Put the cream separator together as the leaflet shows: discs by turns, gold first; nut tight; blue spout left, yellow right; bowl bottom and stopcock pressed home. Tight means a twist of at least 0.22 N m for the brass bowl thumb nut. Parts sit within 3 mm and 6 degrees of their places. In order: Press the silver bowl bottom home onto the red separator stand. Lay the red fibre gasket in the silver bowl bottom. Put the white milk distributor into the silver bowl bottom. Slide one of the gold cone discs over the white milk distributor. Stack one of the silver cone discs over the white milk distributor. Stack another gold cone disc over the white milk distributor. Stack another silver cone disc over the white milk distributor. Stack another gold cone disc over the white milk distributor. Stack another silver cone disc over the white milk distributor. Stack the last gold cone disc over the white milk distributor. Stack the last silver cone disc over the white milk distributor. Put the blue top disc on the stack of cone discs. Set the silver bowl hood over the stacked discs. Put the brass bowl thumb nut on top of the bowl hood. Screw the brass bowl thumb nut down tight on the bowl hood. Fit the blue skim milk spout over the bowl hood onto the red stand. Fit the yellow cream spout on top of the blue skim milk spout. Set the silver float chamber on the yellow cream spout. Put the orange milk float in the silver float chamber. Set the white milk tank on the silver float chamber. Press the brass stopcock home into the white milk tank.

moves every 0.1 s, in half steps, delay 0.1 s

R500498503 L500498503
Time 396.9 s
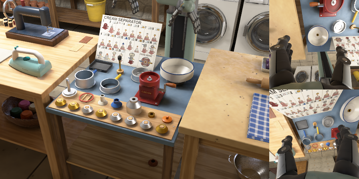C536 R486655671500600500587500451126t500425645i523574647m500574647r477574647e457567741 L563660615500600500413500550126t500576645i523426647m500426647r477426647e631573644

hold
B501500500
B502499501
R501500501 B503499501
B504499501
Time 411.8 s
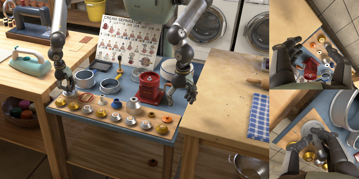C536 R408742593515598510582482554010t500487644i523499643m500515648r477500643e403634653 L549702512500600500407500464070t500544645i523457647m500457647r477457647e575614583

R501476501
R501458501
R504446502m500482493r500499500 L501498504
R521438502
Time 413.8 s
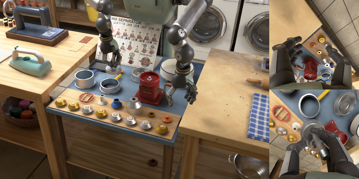C536 R477700592514599509582483554010t500488644i523499643m500516648r477499643e422608642 L549702512500600500407500464070t500544645i523457647m500457647r477457647e575614583

R589492502t500512495i500499500m500481492e554504467
R589498502e556508467
R588504500e559512467
R586510502e561514468
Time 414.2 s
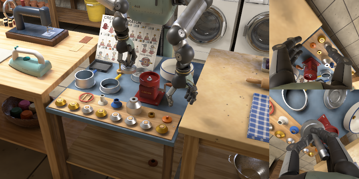C536 R496701592514599510582483554010t500488644i523498643m500515648r477499643e434609635 L549702512500600500407500464070t500544645i523457647m500457647r477457647e575614583

R588516503e565518470
R581518502e562520473
R566518501e553522478
R551514502e543516485
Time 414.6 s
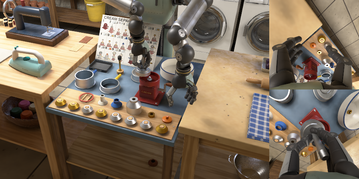C536 R514705591514598510582483554010t500488644i523498643m500515648r477499643e447613630 L549702512500600500407500464070t500544645i523457647m500457647r477457647e575614583

R537508504e532512490
R520502504e521506494
Re511500498
R500498503
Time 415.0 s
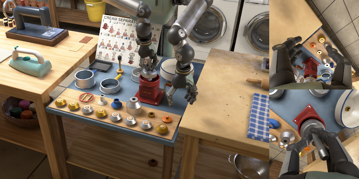C536 R519707591514599510582483554010t500488644i523498643m500515648r477499643e452614628 L549702512500600500407500464070t500544645i523457647m500457647r477457647e575614583

hold
hold
Rm500480492
hold
R497496503
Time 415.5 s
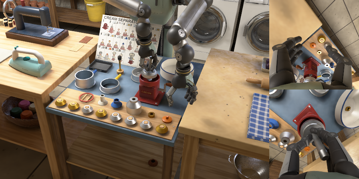C536 R519707591514598510582483554010t500488644i523498643m500515648r477499643e452614628 L549702512500600500407500464070t500544645i523457647m500457647r477457647e575614583

hold
hold
hold
R497504500503500494500
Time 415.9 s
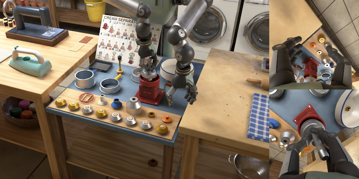C536 R519707591515598510582483554010t500488644i523498643m500515648r477499643e451614628 L549702512500600500407500464070t500544645i523457647m500457647r477457647e575614583

R499512496506500492500
R499524499506500495500
R499528501
R500526503
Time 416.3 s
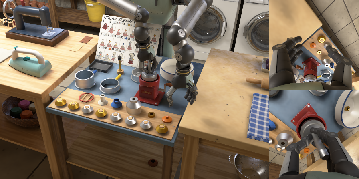C536 R519712591518597513581477553010t500488644i523498643m500515648r477499643e451618627 L549702512500600500407500464070t500544645i523457647m500457647r477457647e575614583

R500516503
R498512504
R498518504t500511496m500479491
R498522504
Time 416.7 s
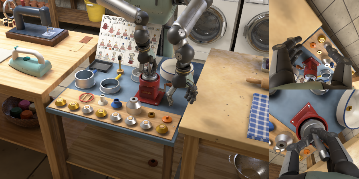C536 R519714590519597513582478553010t500489643i523498643m500516648r477499643e451620627 L549702512500600500407500464070t500544645i523457647m500457647r477457647e575614583

R500526506t500514494m500484495
R500526506
hold
hold
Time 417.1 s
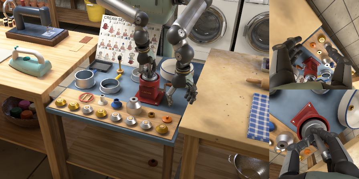C536 R519715590518598512582478553009t500493641i523498643m500519649r477499643e451620627 L549702512500600500407500464070t500544645i523457647m500457647r477457647e575614583

R503514509t500508497m500485496
R503504509t500503499m500495499
R503496509t500499500m500501500
R503490509i500501500r500501500
R503488509t500500499i500502500r500502500
